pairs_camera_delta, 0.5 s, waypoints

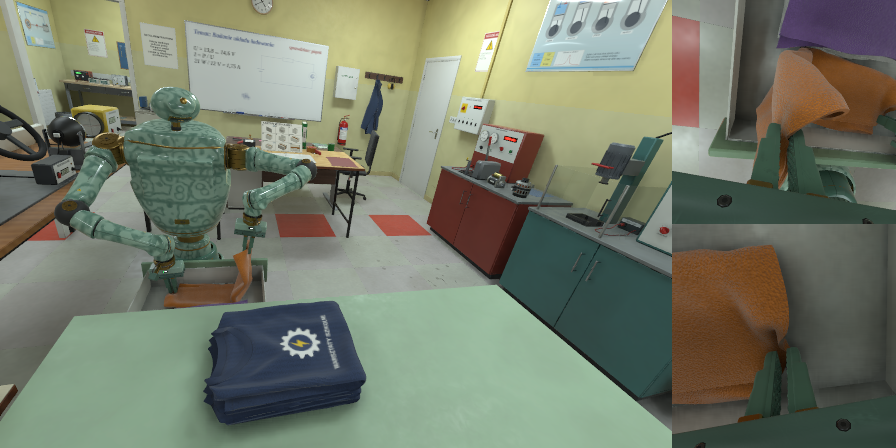R -643 257 1180, -5 87 49, -97 8 -24, 8. L -342 100 1150, -25 89 37, -94 -14 -31, 9. Base. Camera 1459, 13 -90 -41

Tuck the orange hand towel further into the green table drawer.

R: position x=+3 y=+0 z=+2 rotation rx=+0.7 ry=+0.7 rz=-1.2 grip=-3 | L: position x=+0 y=+0 z=+0 rotation rx=+0.0 ry=-0.1 rz=+0.0 grip=-4
